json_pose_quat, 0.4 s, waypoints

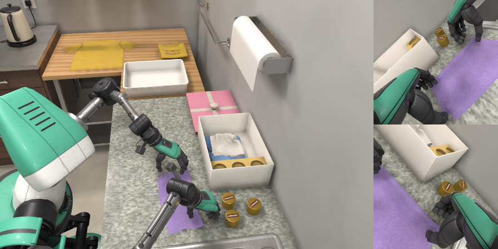R 621 -108 31, -14 3 -99, 94 33 -12, 43, tips 15 18 124, 21 76 126, 4 76 125, -12 76 122, -28 78 109. L 544 81 43, -2 -5 -100, -98 22 1, 67, tips 15 -6 124, 21 -88 125, 4 -88 126, -12 -89 122, -27 -90 109. Base. Camera 498 -669 890, 11 76 -64, 99 -13 0
{"right": {"position": [0.621, -0.108, 0.031], "rotation": [0.064, -0.579, -0.812, 0.029], "gripper": 0.043, "thumb": [0.015, 0.018, 0.124], "index": [0.021, 0.076, 0.126], "middle": [0.004, 0.076, 0.125], "ring": [-0.012, 0.076, 0.122], "little": [-0.028, 0.078, 0.109]}, "left": {"position": [0.544, 0.081, 0.043], "rotation": [0.022, 0.625, -0.780, 0.014], "gripper": 0.067, "thumb": [0.015, -0.006, 0.124], "index": [0.021, -0.088, 0.125], "middle": [0.004, -0.088, 0.126], "ring": [-0.012, -0.089, 0.122], "little": [-0.027, -0.090, 0.109]}, "base": [0.000, 0.000, 0.000]}

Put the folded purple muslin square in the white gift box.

{"right": {"position": [0.637, -0.114, 0.060], "rotation": [0.036, -0.563, -0.826, -0.010], "thumb": [0.015, 0.018, 0.125], "little": [-0.028, 0.079, 0.109]}, "left": {"position": [0.544, 0.101, 0.072], "rotation": [0.022, 0.457, -0.889, 0.008], "index": [0.021, -0.087, 0.126]}}
